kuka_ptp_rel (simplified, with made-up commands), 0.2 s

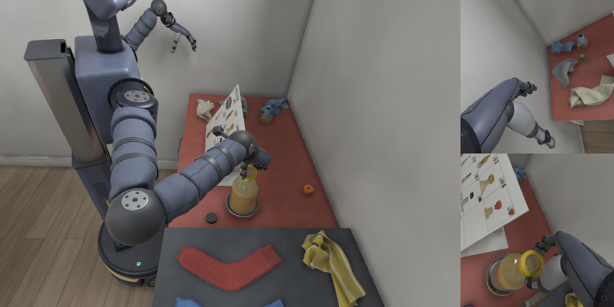R joints 78 103 -85 133 81 -47 11, 385 -359 972, 0 0 -100, 93 38 0, 49, tips 15 12 125, 24 77 126, 7 76 125, -10 43 56, -22 42 51. L joints 3 63 37 121 71 -101 14, 406 455 1081, 0 0 -100, -100 0 0, 96, tips 15 12 123, 21 -106 124, 4 -106 125, -13 -107 122, -28 -104 102. Torso joints 688. Base. Camera 41 -807 1572, 36 63 -69, 90 -42 8

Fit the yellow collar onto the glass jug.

R: PTP_REL {A1 -0.77, A2 -0.20, A3 -0.92, A4 -0.18, A5 -1.25, A6 1.30, A7 0.34}
R: GRIP(34.8)
